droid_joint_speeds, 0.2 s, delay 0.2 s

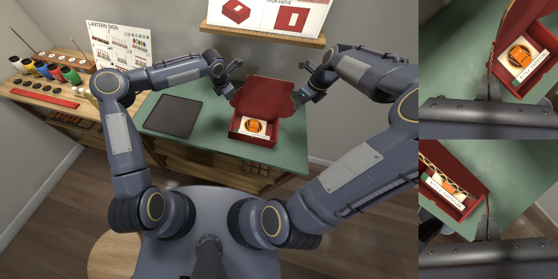R joints 1 23 -11 84 -14 66 -43, 506 -329 193, 9 4 -100, 60 -80 2, 2. L joints 9 59 61 80 -64 62 -1, 561 -49 168, 24 -38 -90, -86 -50 -2, 2. Torso joints 494. Base. Head 5 60. Camera 39 6 671, 50 4 -87, 9 -100 0

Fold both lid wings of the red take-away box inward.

[-0.47, -0.16, -0.27, 0.45, -0.18, -0.42, 1.78, 1.00, -0.70, -0.18, -0.59, 0.28, -0.55, 0.02, 2.28, 1.00, 0.006, 0.000, 0.000, 0.00, 0.00, 0.00]
